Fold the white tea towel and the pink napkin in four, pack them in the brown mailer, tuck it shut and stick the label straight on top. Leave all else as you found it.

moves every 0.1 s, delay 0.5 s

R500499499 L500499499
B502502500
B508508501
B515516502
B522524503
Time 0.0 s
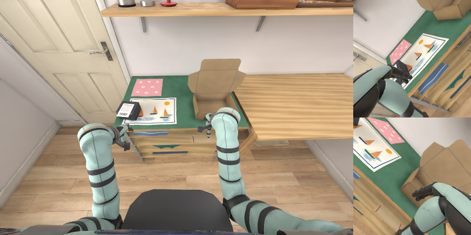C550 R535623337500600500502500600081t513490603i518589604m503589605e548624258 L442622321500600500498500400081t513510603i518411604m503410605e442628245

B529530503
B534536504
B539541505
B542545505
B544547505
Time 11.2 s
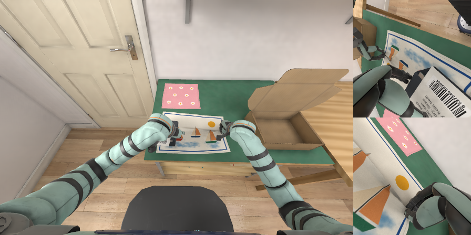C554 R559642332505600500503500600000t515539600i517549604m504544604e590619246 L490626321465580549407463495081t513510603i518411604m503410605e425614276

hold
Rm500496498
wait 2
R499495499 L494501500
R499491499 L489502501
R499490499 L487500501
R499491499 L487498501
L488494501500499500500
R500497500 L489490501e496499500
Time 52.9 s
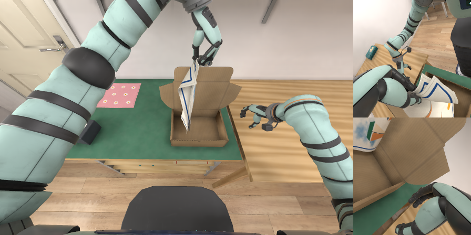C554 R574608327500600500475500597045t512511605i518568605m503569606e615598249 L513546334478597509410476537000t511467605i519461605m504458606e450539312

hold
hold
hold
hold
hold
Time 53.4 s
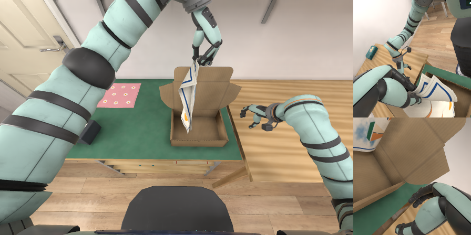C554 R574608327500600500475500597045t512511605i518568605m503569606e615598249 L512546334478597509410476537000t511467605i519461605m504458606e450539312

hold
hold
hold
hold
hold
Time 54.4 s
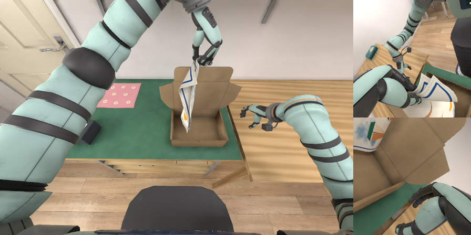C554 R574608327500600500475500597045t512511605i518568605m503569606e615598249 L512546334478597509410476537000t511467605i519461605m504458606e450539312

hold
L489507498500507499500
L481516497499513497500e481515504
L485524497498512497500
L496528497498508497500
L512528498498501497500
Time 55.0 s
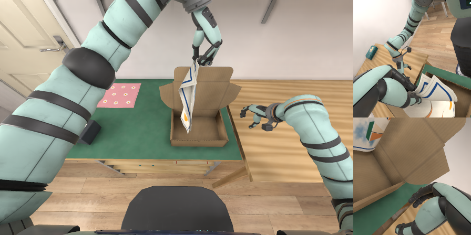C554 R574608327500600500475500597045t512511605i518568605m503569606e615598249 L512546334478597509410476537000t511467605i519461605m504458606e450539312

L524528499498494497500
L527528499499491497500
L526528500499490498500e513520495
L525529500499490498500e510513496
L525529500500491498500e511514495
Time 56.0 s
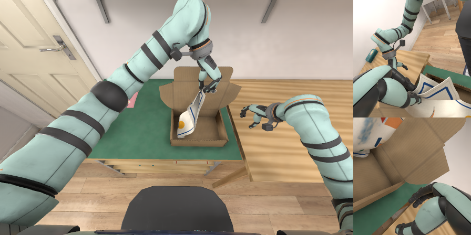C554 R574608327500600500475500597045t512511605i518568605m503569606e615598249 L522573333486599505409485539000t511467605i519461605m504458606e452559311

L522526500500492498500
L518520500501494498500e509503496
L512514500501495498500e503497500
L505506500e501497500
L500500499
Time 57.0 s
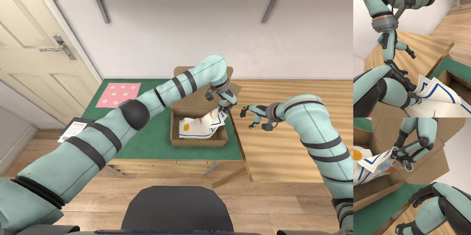C554 R574608327500600500475500597045t512511605i518568605m503569606e615598249 L546601335491600501401491514000t511467605i519461605m504458606e465570305

L500498499
hold
L499498499
hold
hold
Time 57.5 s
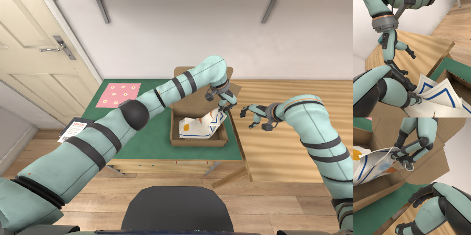C554 R574608327500600500475500597045t512511605i518568605m503569606e615598249 L546601335491600501401491513000t511467605i519461605m504458606e465570305

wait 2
L488484498500503501500
L476470497501506501500
L470465497501508501500
L469463497500509502500
L469462497500510503500
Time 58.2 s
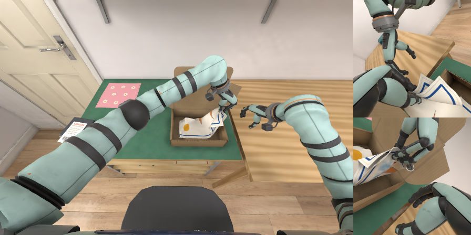C554 R574608327500600500475500597045t512511605i518568605m503569606e615598249 L546601335491600501401491513000t511467605i519461605m504458606e465570305

L469461497500510503500
L469461497500509503500
L468462497500509503500
L468462497500510503500
L468462497500510503500
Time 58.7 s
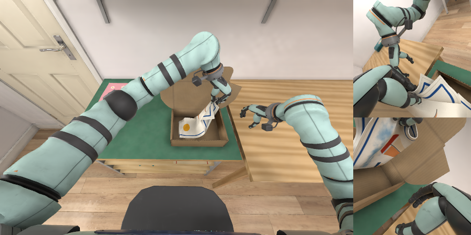C554 R574608327500600500475500597045t512511605i518568605m503569606e615598249 L534585334489599504404488526000t511467605i519461605m504458606e457565309

L468463497500510503500
L469466498501510503500
L475473498501508503500
L481481498500505502500
L489490499500502501500
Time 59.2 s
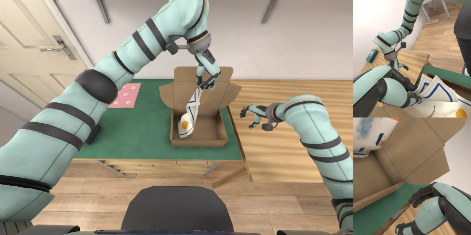C554 R574608327500600500475500597045t512511605i518568605m503569606e615598249 L517565333486599508411484542000t511467605i519461605m504458606e446551313

hold
hold
hold
hold
hold
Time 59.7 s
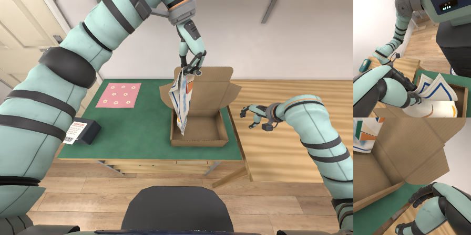C554 R574608327500600500475500597045t512511605i518568605m503569606e615598249 L504551333483598511418480553000t511467605i519461605m504458606e438539313

hold
hold
hold
hold
hold
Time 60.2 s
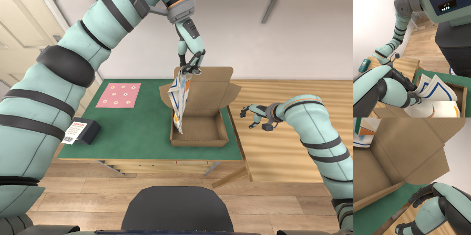C554 R574608327500600500475500597045t512511605i518568605m503569606e615598249 L504551333483598511418479553000t511467605i519461605m504458606e438538313

hold
hold
hold
hold
hold
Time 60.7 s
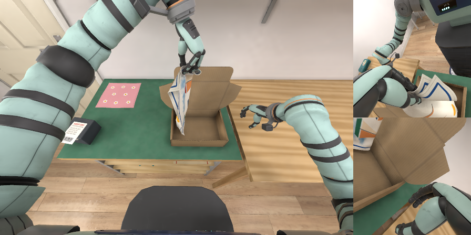C554 R574608327500600500475500597045t512511605i518568605m503569606e615598249 L504551333483598511418479553000t511467605i519461605m504458606e438538313

hold
hold
hold
hold
hold
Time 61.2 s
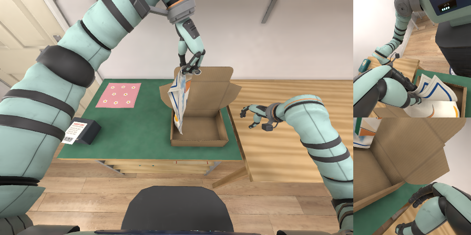C554 R574608327500600500475500597045t512511605i518568605m503569606e615598249 L504551333483598511418479553000t511467605i519461605m504458606e438538313

hold
hold
hold
hold
hold
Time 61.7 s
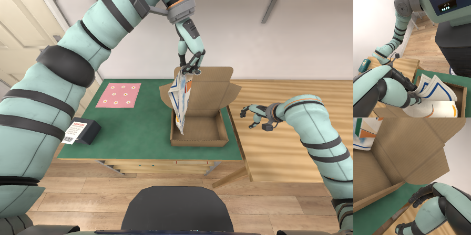C554 R574608327500600500475500597045t512511605i518568605m503569606e615598249 L504551333483598511418479553000t511467605i519461605m504458606e438538313

hold
L509500499500501500500
L518502499500501499500
L522503498
L522505498499500499500
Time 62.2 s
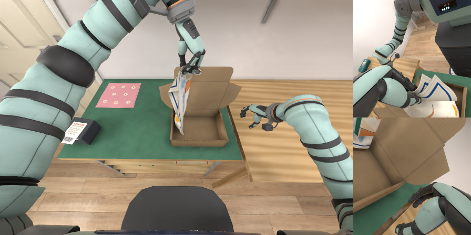C554 R574608327500600500475500597045t512511605i518568605m503569606e615598249 L504551333483598511418479553000t511467605i519461605m504458606e438538313

L520507499499499498500
L519508499500498498500e520510499
L518510499500498498500
L517512498500497498500
L517513498500497499500
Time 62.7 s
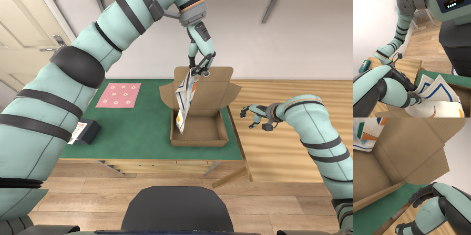C554 R574608327500600500475500597045t512511605i518568605m503569606e615598249 L512553333483598511418480554000t511467605i519461605m504458606e444538313

L516512498500497499500
L509507499
L501501499
hold
hold
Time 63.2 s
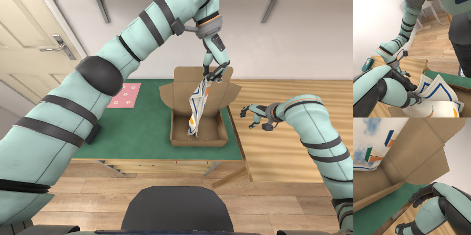C554 R574608327500600500475500597045t512511605i518568605m503569606e615598249 L523559333486599508416483551000t511467605i519461605m504458606e453543312

hold
hold
hold
hold
hold
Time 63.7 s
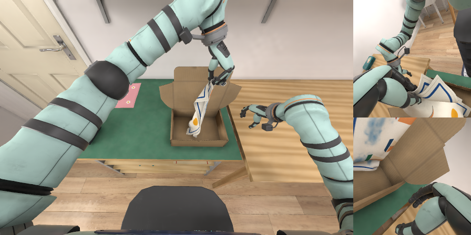C554 R574608327500600500475500597045t512511605i518568605m503569606e615598249 L526562333486599508415484549000t511467605i519461605m504458606e456545311

hold
hold
hold
hold
hold
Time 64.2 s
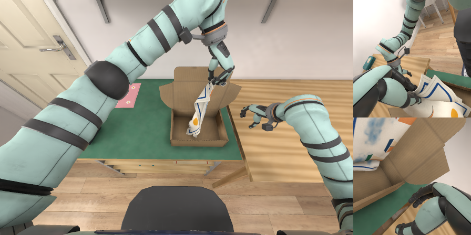C554 R574608327500600500475500597045t512511605i518568605m503569606e615598249 L527562333486599508415484549000t511467605i519461605m504458606e456545311

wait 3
L504486499498499497500
L510474499497498494500
L514470499497498493500
L516472499497498493500
L521478499496498492500
L524485499496498491500
L522491499497498493500
L518494499498498494500
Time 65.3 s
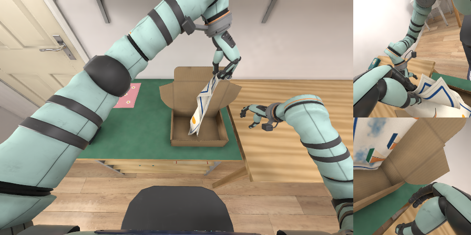C554 R574608326500600500475500597045t512511605i518568605m503569606e615598249 L530555333491600505413490548000t511467605i519461605m504458606e459542311

L509496499
L501497499
hold
hold
hold
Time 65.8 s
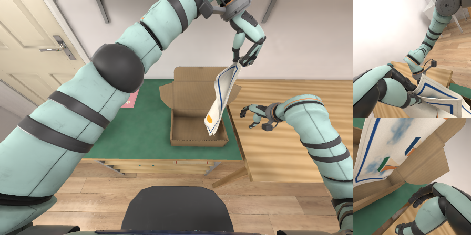C554 R574608327500600500475500597045t512511605i518568605m503569606e615598249 L542547333504600497411505545000t511467605i519461605m504458606e469535306

hold
hold
L498499497
hold
hold
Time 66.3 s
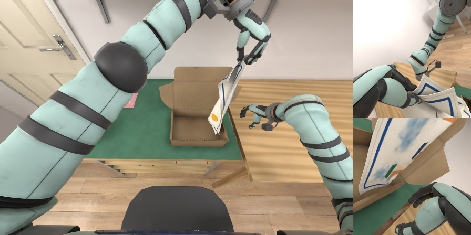C554 R574608327500600500475500597045t512511605i518568605m503569606e615598249 L544546333507600497411507545000t511467605i519461605m504458606e471534305

hold
hold
hold
hold
hold
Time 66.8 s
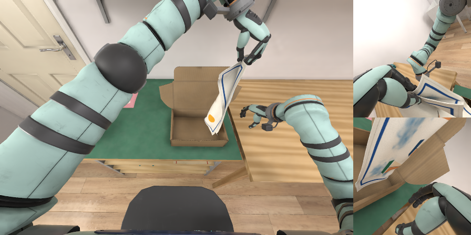C554 R574608327500600500475500597045t512511605i518568605m503569606e615598249 L544546333507600497411507545000t511467605i519461605m504458606e471534305

hold
hold
hold
hold
hold
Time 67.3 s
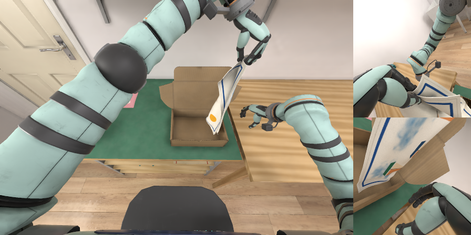C554 R574608327500600500475500597045t512511605i518568605m503569606e615598249 L544546333507600497411507545000t511467605i519461605m504458606e471534305

hold
hold
hold
hold
hold
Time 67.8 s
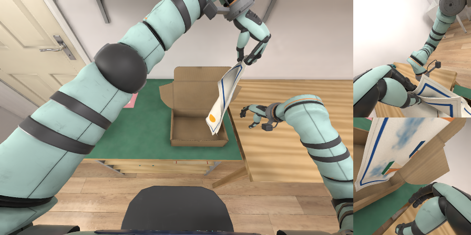C554 R574608327500600500475500597045t512511605i518568605m503569606e615598249 L544546333507600497411507545000t511467605i519461605m504458606e471534305

hold
hold
hold
hold
hold
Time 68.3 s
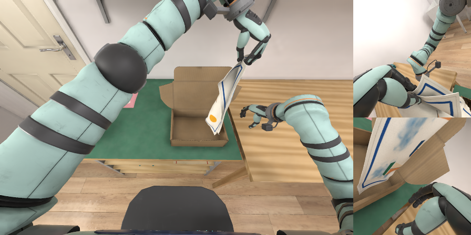C554 R574608327500600500475500597045t512511605i518568605m503569606e615598249 L544546333507600497411507545000t511467605i519461605m504458606e471534305

hold
hold
hold
hold
L498501498500501500500
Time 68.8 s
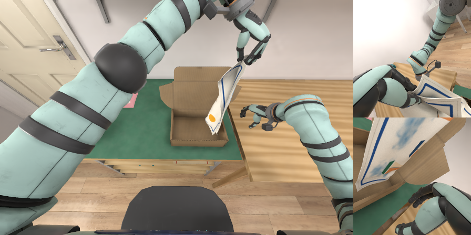C554 R574608327500600500475500597045t512511605i518568605m503569606e615598249 L544546333507600497411507545000t511467605i519461605m504458606e471534305

L497513499501504501500
L495525499501508503500
L487529498502508505500
L480528498504504506500
L476527499504500506500
L474526499503498505500
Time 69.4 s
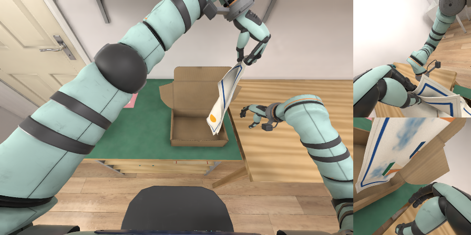C554 R574608327500600500475500597045t512511605i518568605m503569606e615598249 L544547333506600497411507545000t511467605i519461605m504458606e471535305

L475526498502496505500
L476527499502495505500
L476527500502493504500
L476527499501492502500
L475526499500491502500
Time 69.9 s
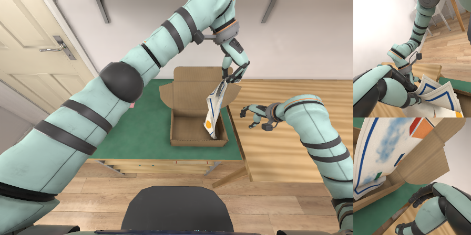C554 R574608327500600500475500597045t512511605i518568605m503569606e614598249 L537562333497600502415497553000t511467605i519461605m504458606e464546309

L475526500500491502500
L476527500500491502500
L476527500500491502500
L476526500500491502500
L477524500500492502500
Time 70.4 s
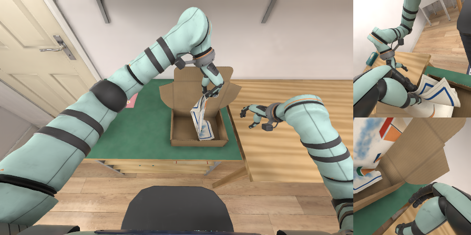C554 R574608327500600500475500597045t512511605i518568605m503569606e615598249 L523578333490599506410489542000t511467605i519461605m504458606e449560312

L481519500500493502500e486517493
L486514500501495502500
L493507499
L498501499500499500500
hold
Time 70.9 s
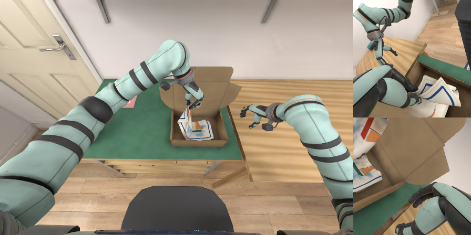C554 R574608327500600500475500597045t512511605i518568605m503569606e615598249 L510594334486599504405485526000t511467605i519461605m504458606e435572310

hold
hold
hold
hold
hold
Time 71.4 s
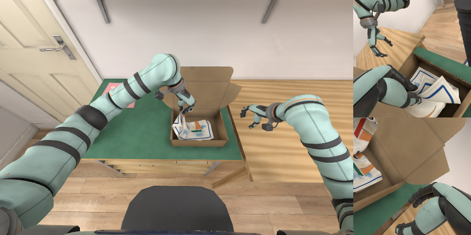C554 R574608327500600500475500597045t512511605i518568605m503569606e615598249 L505601334483599503403483518000t511467605i519461605m504458606e430577307

L501499499
L514504499500499502500
L527508500501498503500
L534510500501498503500
L536512500501497503500
L535514501501497503500
L533517500501497503500
